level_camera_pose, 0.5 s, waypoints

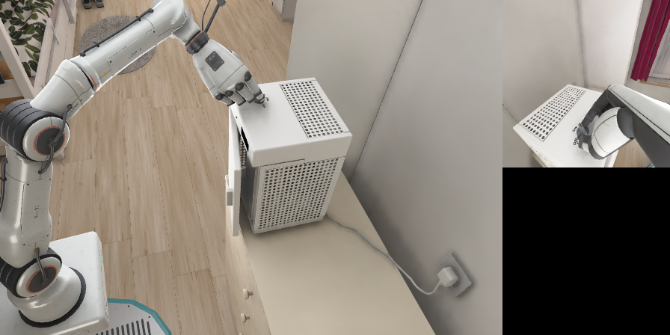R 47 607 821, 56 79 26, 44 -1 -90, 8, tips 19 44 176, 22 82 178, 9 64 90, -14 60 80, -31 59 73. Camera 1031, 4 74 67, 100 -5 0
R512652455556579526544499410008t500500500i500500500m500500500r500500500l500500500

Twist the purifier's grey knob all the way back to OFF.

R513652455544584533562499421000t507522494i504479492l500501499
